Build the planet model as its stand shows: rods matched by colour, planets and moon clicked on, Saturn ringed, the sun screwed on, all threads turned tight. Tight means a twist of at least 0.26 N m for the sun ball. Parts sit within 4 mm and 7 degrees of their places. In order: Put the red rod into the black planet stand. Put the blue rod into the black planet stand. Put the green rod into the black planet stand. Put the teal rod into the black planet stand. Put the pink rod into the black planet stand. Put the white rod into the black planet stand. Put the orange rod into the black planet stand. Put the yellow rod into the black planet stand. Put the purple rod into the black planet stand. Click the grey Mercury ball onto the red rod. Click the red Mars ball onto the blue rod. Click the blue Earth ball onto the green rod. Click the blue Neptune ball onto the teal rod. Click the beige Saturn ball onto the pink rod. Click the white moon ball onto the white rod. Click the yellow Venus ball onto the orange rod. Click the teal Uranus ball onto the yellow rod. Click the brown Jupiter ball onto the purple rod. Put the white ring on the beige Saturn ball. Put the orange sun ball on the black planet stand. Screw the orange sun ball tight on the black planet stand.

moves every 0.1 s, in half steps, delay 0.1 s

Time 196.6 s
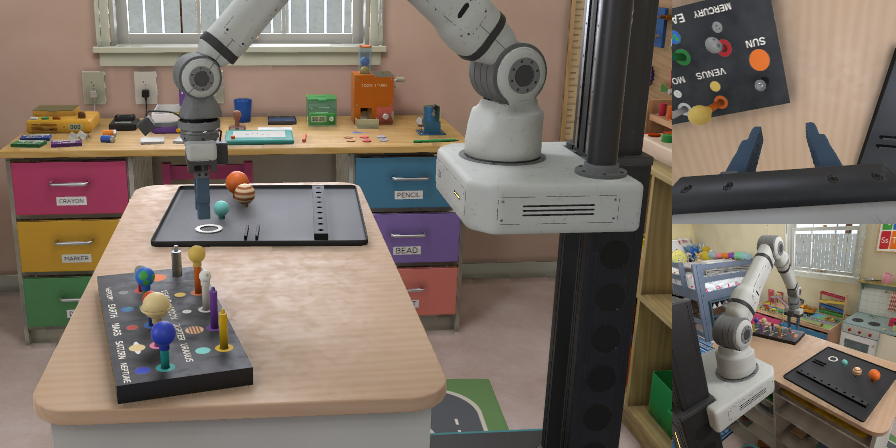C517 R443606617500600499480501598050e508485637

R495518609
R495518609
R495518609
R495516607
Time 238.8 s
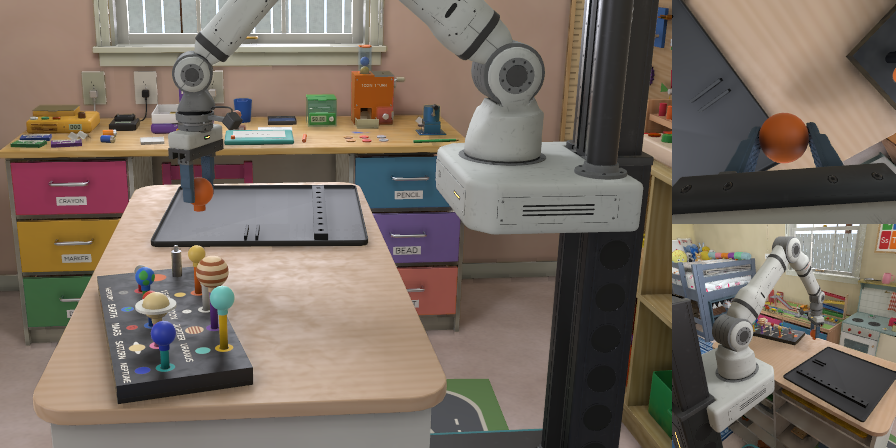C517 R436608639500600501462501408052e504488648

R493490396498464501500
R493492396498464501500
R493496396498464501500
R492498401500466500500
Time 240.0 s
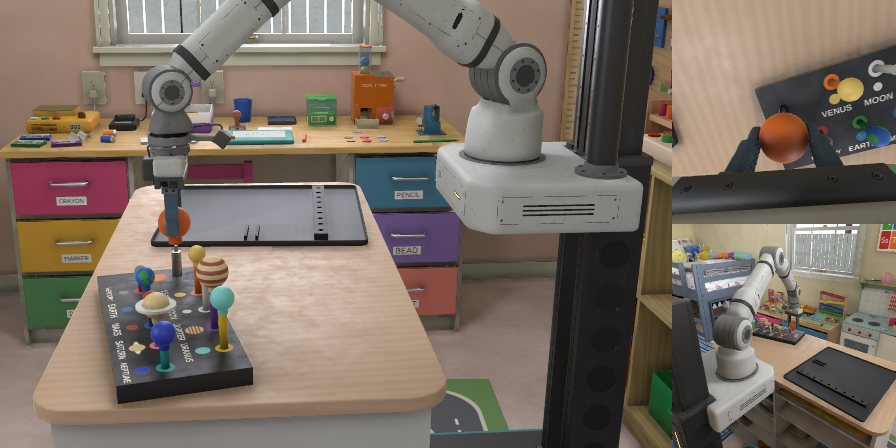C517 R433609598500600500510500400052e503497627

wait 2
R500504500500500500507
R500508500
R500510500
R500508500
R502506501
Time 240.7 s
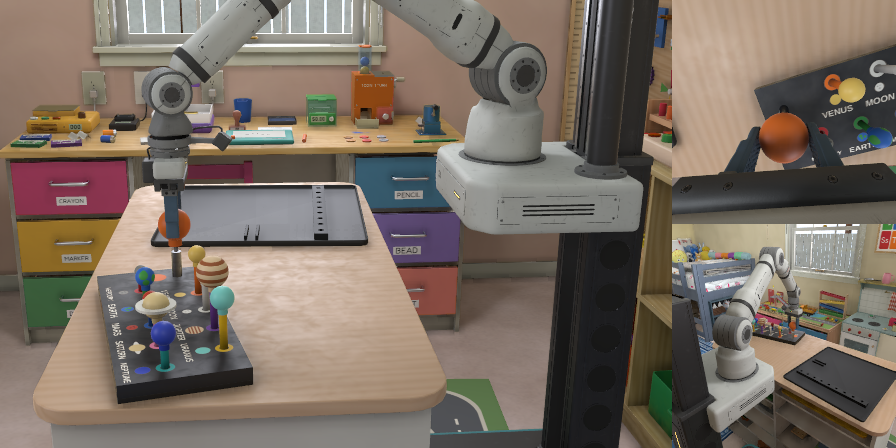C517 R433611598500600500510500400052e502498626

R502508501
R500510500
R500510500500508500500
R500506500500546500500
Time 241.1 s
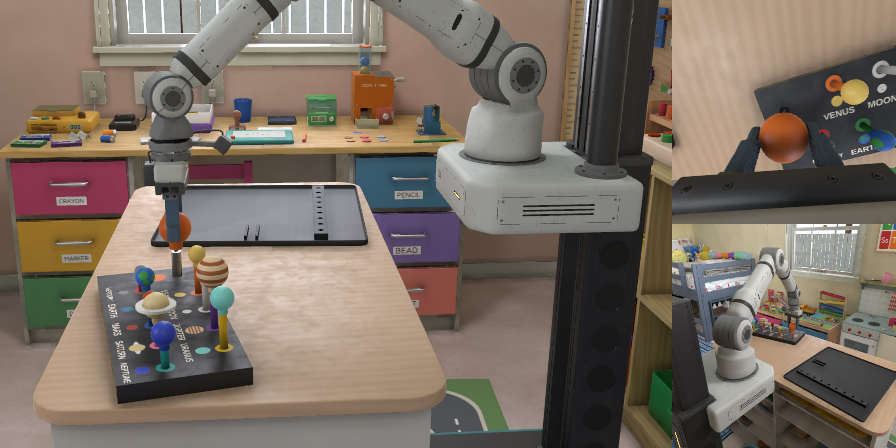C517 R433612599500600500509500400053e502499626

R500506500500586500500
R500506500500608500500
R500506500500614500500
R500506500500614500500
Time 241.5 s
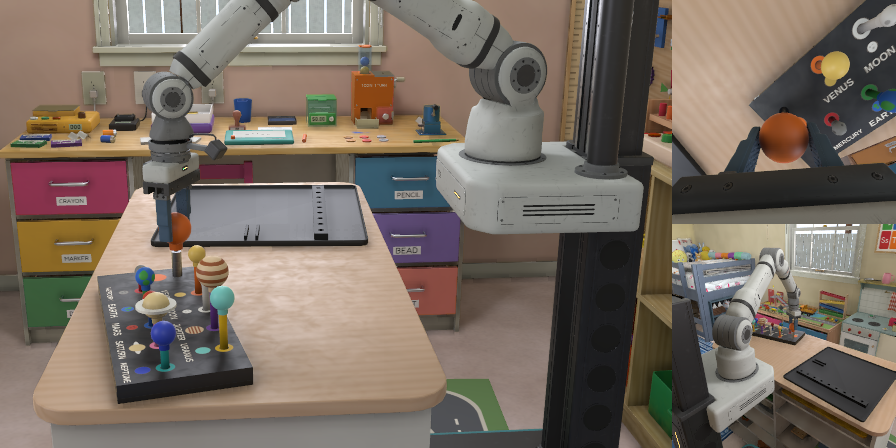C517 R433612599500600500441500419052e502499626

R499506498500614500500
R499506498500614500500
R499506498500614500500
R499506498500614500500
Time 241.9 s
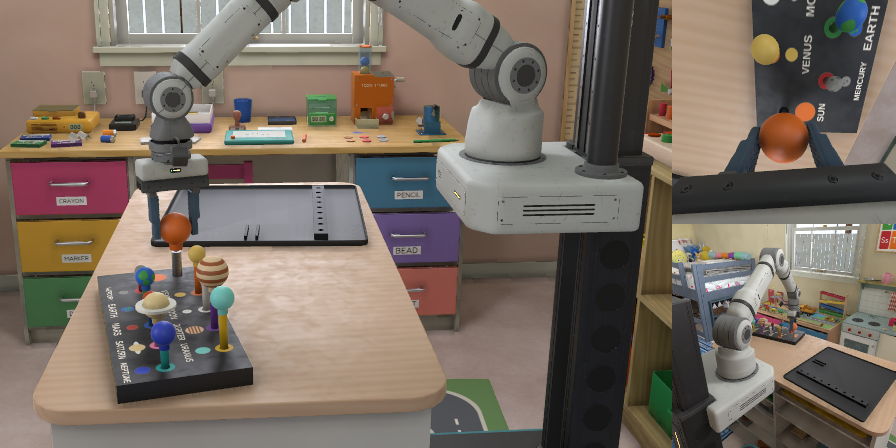C517 R433612599500600500402500478052e502499626

R498506499500614500500
R498506499500614500500
R498506499500614500500
R498506499500614500500
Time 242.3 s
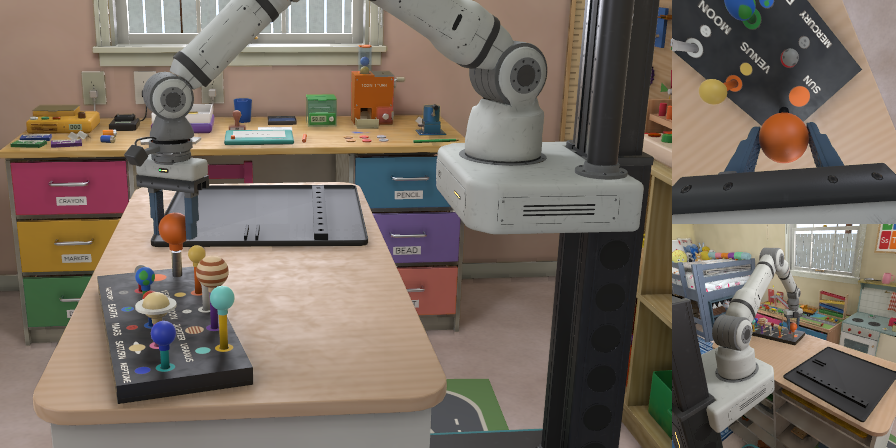C517 R433612599500600500418500557052e502499626

R498506499500614500500
R498506499500614500500
R498506499500614500500
R498506499500614500500
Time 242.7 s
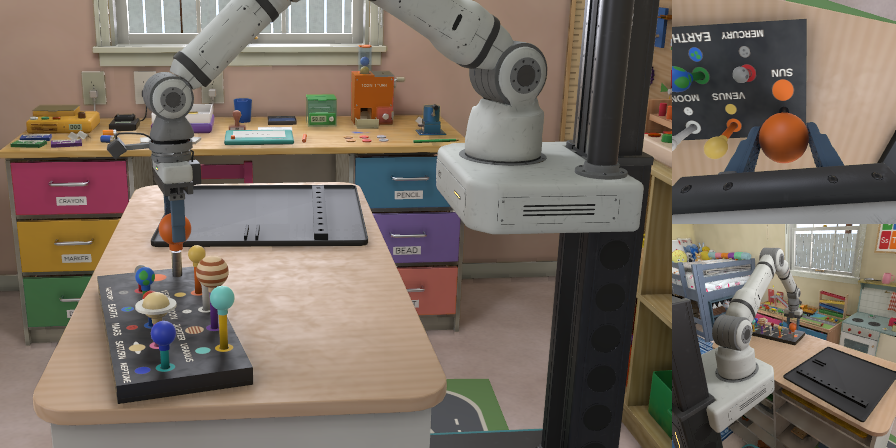C517 R433612599500600500486500599052e502499626

R498504501500614500500
R498504501500614500500
R498504501500614500500
R498504501500614500500
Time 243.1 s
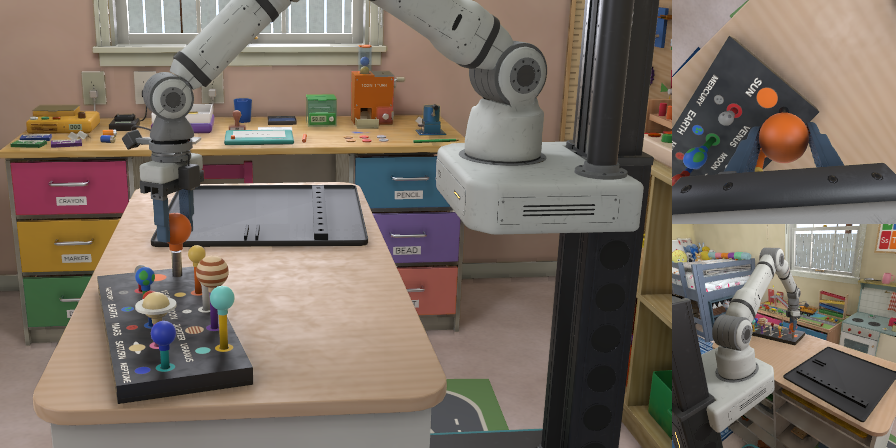C517 R433612598500600500564500577052e502499626

R498504501502614499500
R498504501502614499500
R498504501500614500500
R498504501500614500500
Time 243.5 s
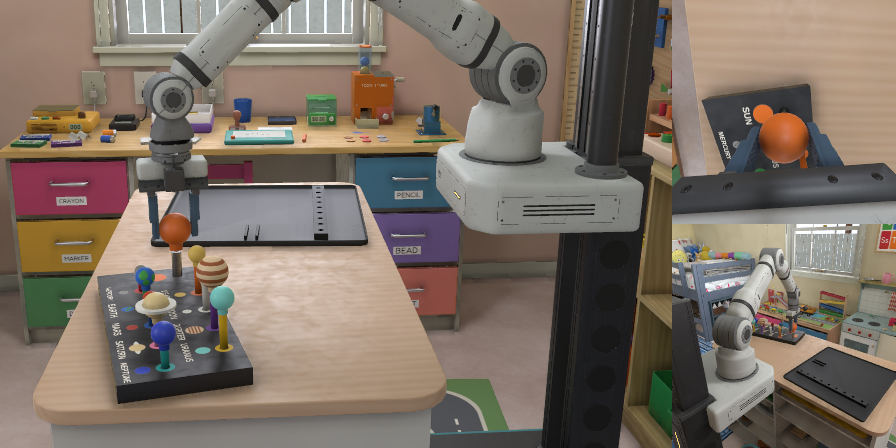C517 R433612598500600500600500505052e502499626

R498504501500612500500
R498504501500612500500
R498504501500606500500
R500504500500568500500
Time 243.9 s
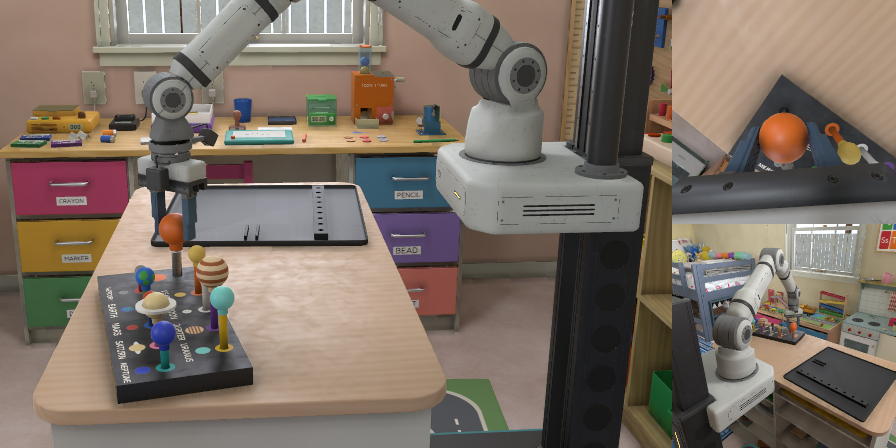C517 R433612598500600500572500431052e502499626

R500504500500526500500
hold
hold
R500504500500500500512
R500502500500496500500
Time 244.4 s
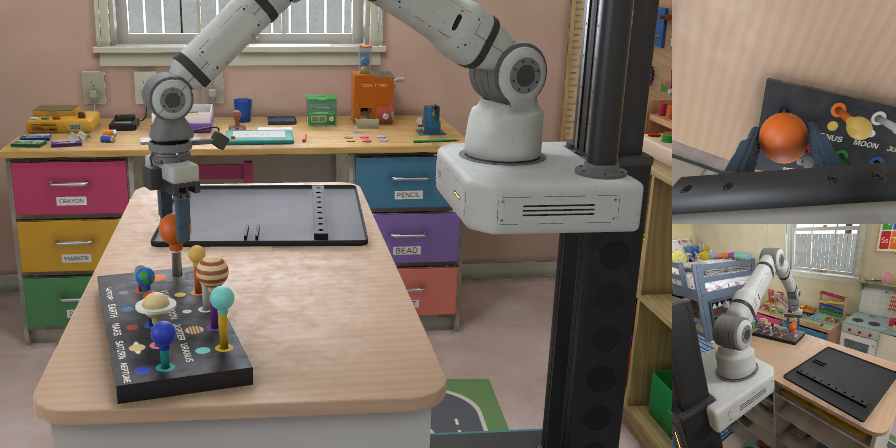C517 R433612598500600500557500418052e502499626

R500502500500484500500
R500502500500466500500
R500502500500436500500
R500502500500408500500
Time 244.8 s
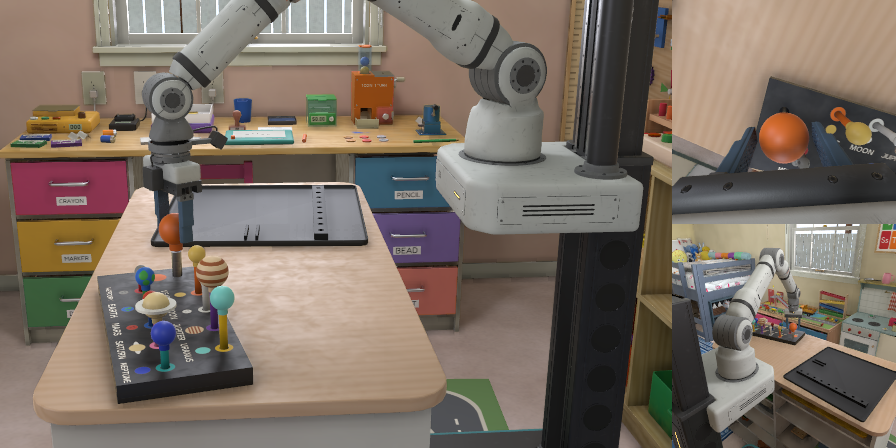C517 R433612598500600500576500435064e502499626

R500502500500394500500
R502500501500392500500
R502500501500392500500
R500502500500392500500
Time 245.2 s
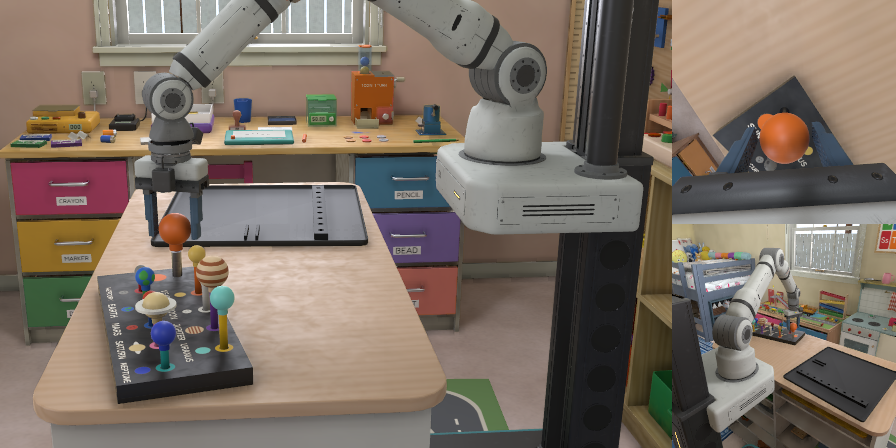C517 R433612599500600500600500508064e502498626

R498502501500392500500
R500502500499392498500
R500502500499392498500
R500502500500390500500
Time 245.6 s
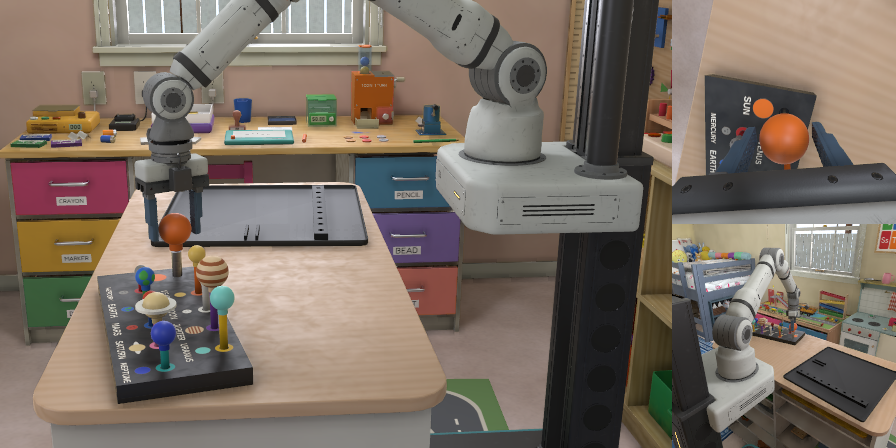C517 R433612599500600500572500570064e502499626

R500502500500390500500
R502502499500392500500
R500502500500392500500
R500502500500392500500
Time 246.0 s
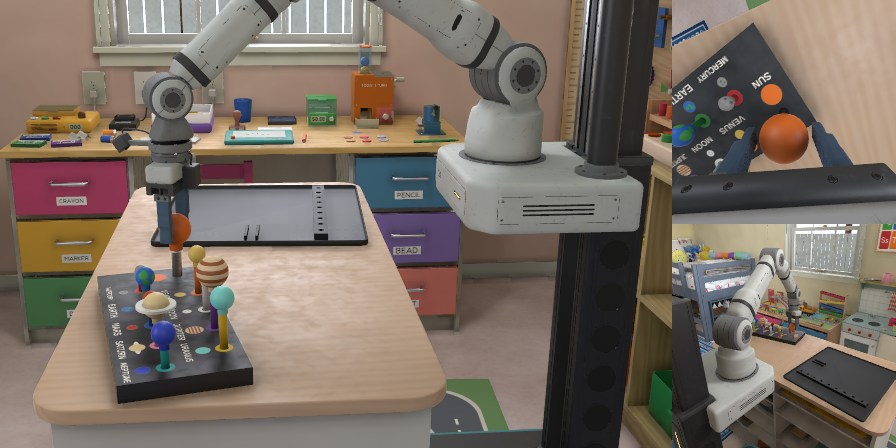C517 R433612599500600500500500600064e502499626

R500502500500392500500
R500502500500392500500
R500502500500390500500
R500502500500390500500
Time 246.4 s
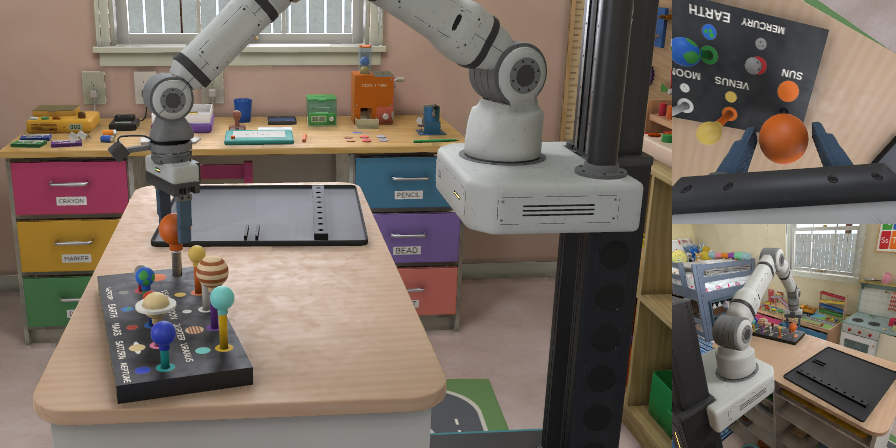C517 R433612599500600500422500562064e502499626

R502502499500392500500
R502500499500392500500
R500500500500392500500
R500502500500392500500
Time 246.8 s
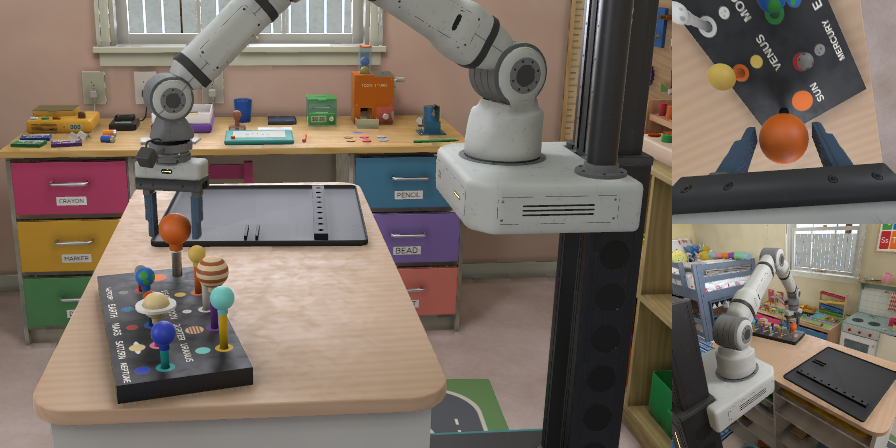C517 R433612598500600500400500497064e502499626

R500502500500392500500
R500502500500392500500
R500502500500390500500
R501502502500390500500
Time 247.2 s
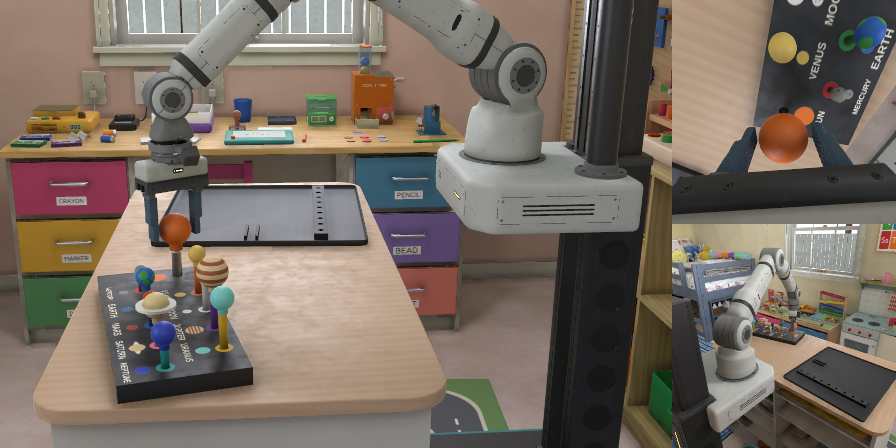C517 R433612598500600500432500427064e502499626

R501502502500392500500
R500502500500398500497
R500502500500420500500
R502502499500448500497
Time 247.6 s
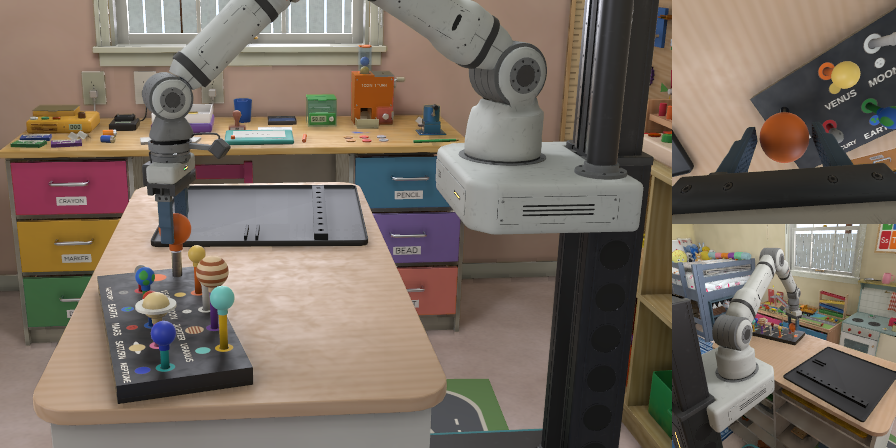C517 R433612599500600500507500400061e502499626

R502502499500476500500
R500502500500494500497
hold
R500502500500506500497
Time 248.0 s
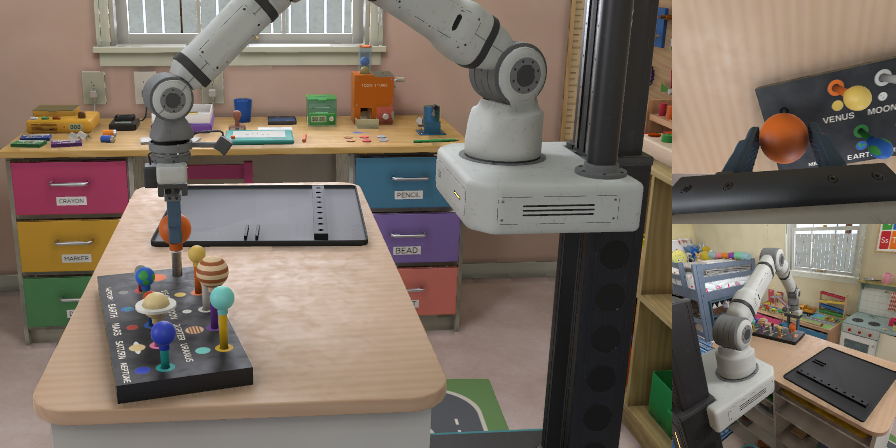C517 R433612599500600500517500402056e502499626

R500500500500518500500
R500500500500536500497
R500502500500566500500
R500502500500594500500
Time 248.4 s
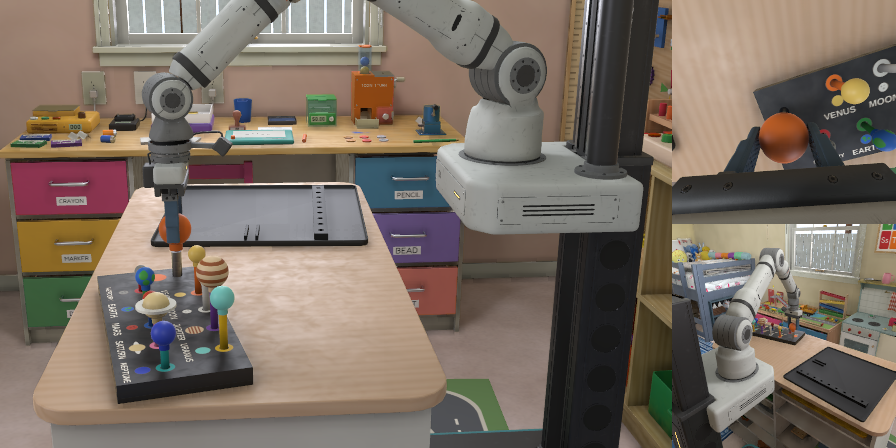C517 R433612599500600500498500400053e502499626

R500502500500608500500
R500500500500612500500
R500500500501612502500
R500500500501612502500
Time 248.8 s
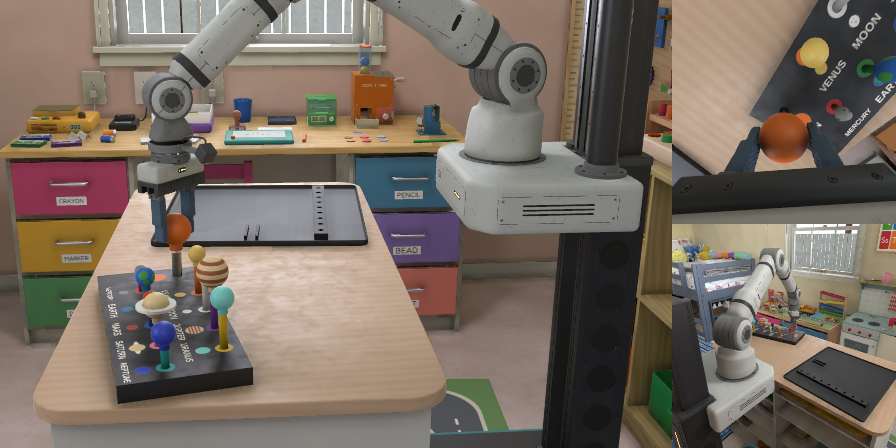C517 R433612599500600500428500431053e502499626

R500500500500612500500
R500500500500610500500
R500500500500610500500
R500500500500612500500
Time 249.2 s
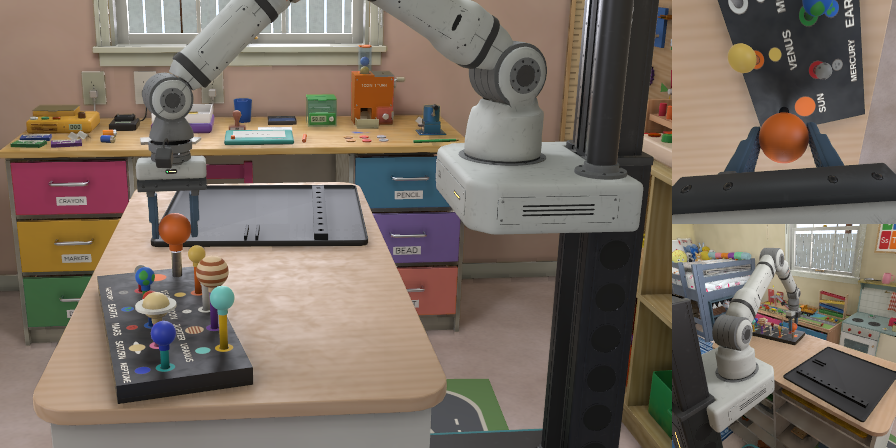C517 R433612599500600500400500505053e502499626

R500500500500612500500
R500500500500610500500
R500500500501610502500
R500500500501612502500
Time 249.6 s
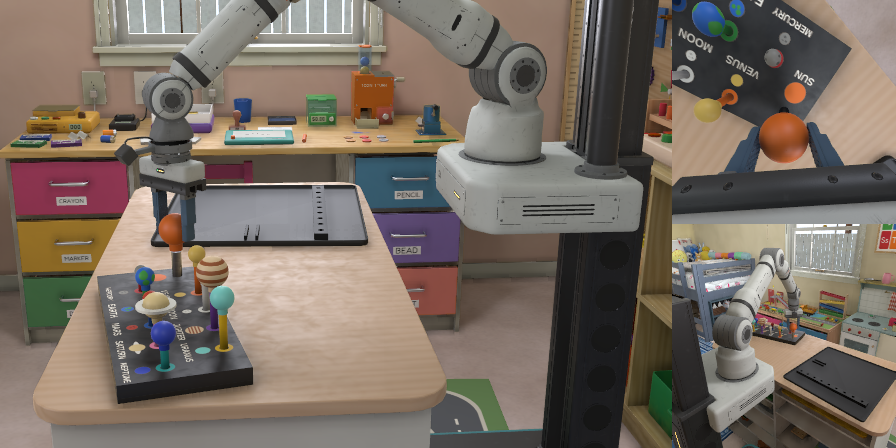C517 R433612599500600500435500576053e502499626

R500500500500612500500
R500500500500612500500
R498500501500612500500
R498500501500610500500
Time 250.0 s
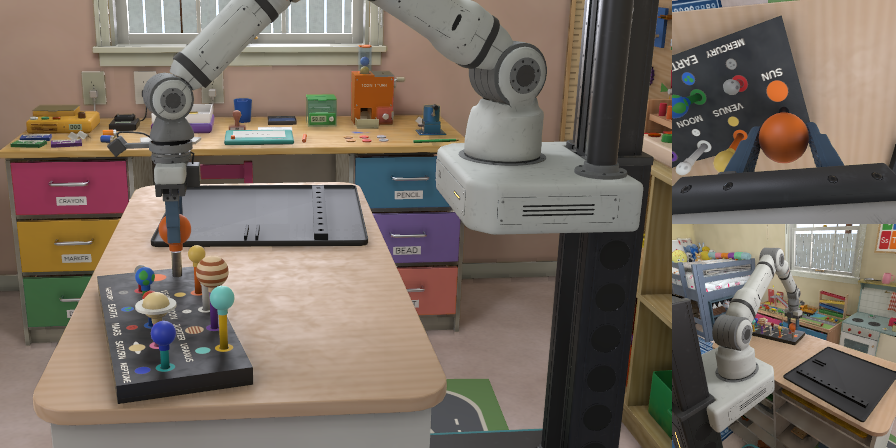C517 R433612599500600500511500599053e502499626

R500500500500610500500
R500500500500612500500
R501500502500612500500
R501500502500612500500
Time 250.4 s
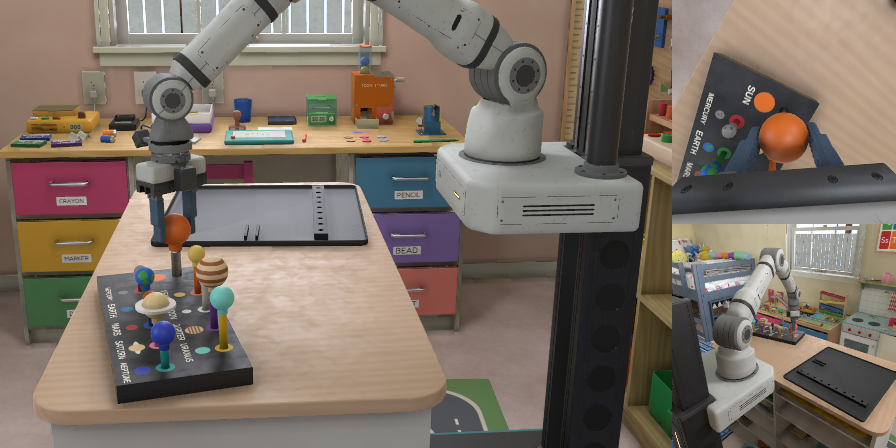C517 R433612598500600500586500552053e502499626

R501500502502610499500
R501500502502610499500
R502500501500612500500
R502500501500612500500
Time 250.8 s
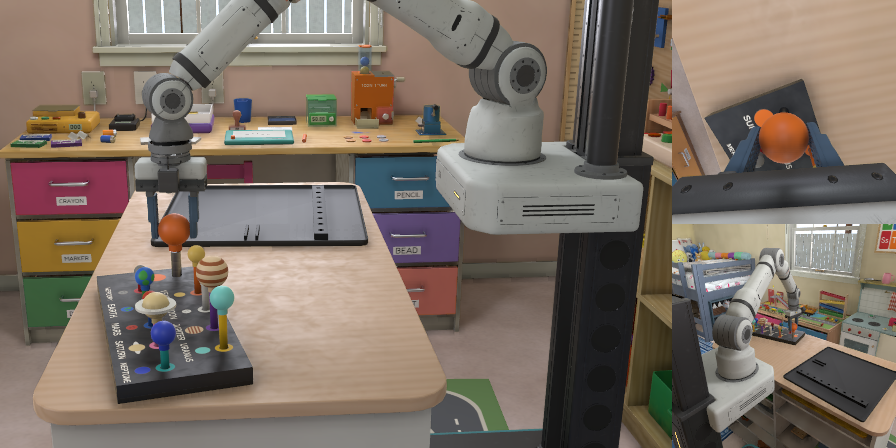C517 R433612598500600500596500473053e502499626

R502500501500612500500
R500500500500604500500
R502500499500566500500
R502500499500524500500
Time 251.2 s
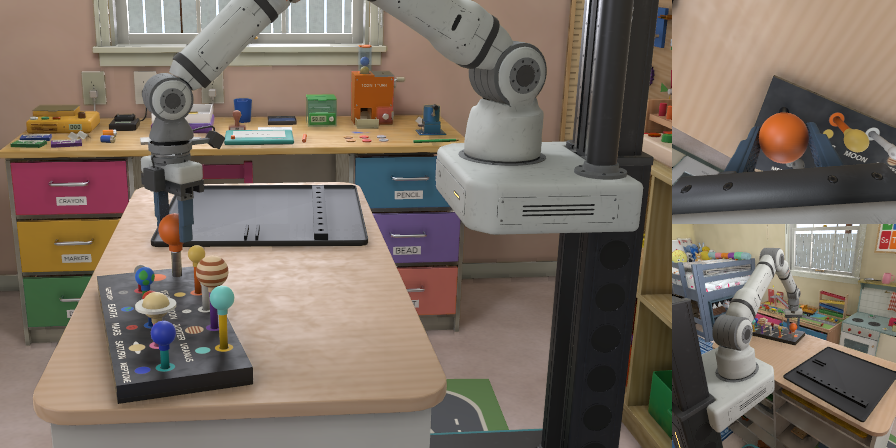C517 R433612599500600500560500420053e502499626

hold
hold
R502500499500498500512
R502502499500496500500
R502502499500484500500
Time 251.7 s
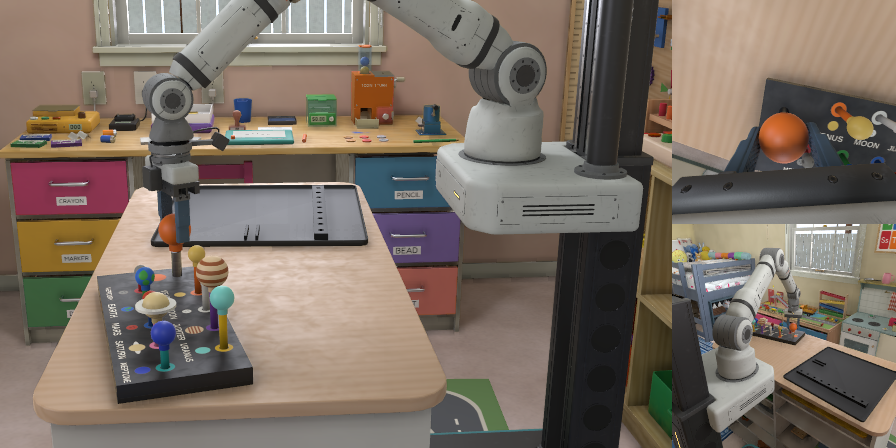C517 R433612599500600500557500418055e502499626

R500502500500466500500
R501502502500436500500
R501502502500408500500
R500502500500394500500
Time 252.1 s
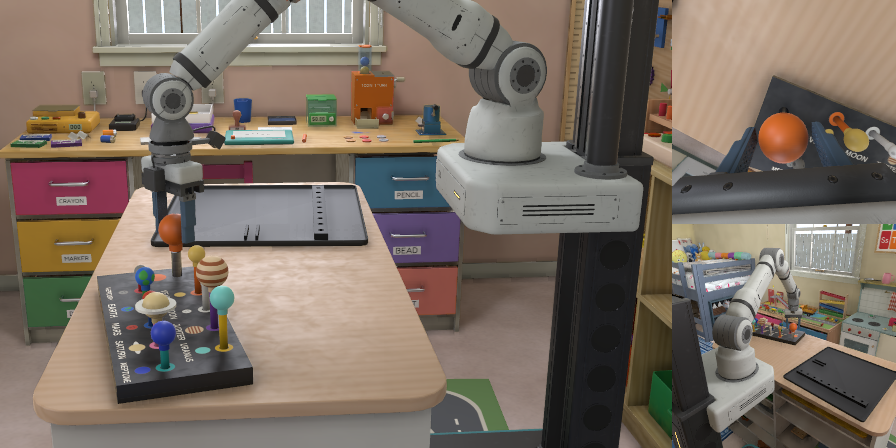C517 R433612599500600500581500442065e502499626

R500502500500392500500
R500502500500392500500
R500502500500392500500
R500502500500392500500
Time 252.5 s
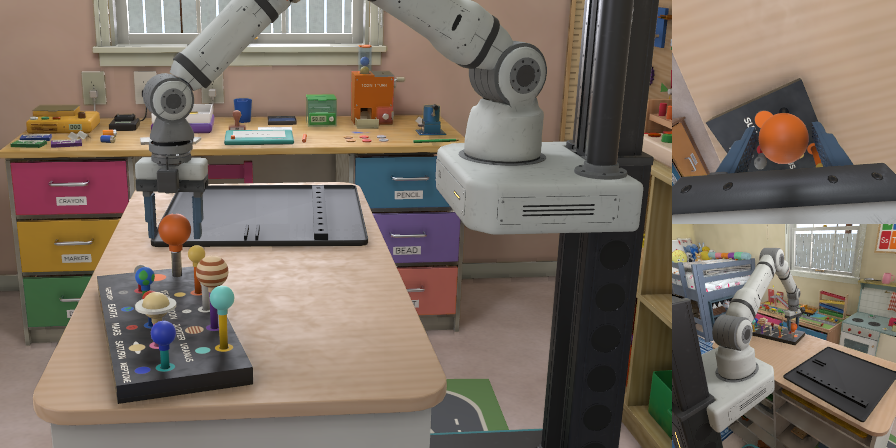C517 R433612599500600500599500517065e502499626

R500502500500390500500
R500502500500390500500
R500500500500392500500
R500502500500392500500
